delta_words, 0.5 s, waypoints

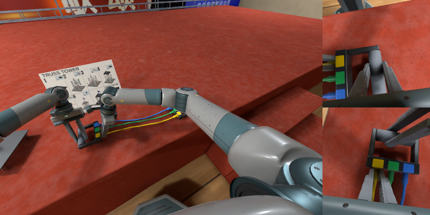R -321 593 359, -36 91 -19, -46 0 89, 14. L -438 600 332, 20 90 -40, -89 0 -45, 33. Base. Camera 641, 0 72 69, 100 0 0

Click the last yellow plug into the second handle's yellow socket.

R right 6 down 1 away 4 ccw 1 tipleft 1 close 14 L left 1 near 1 tipaway 1 ccw 1 tipright 1 close 32 B500500500
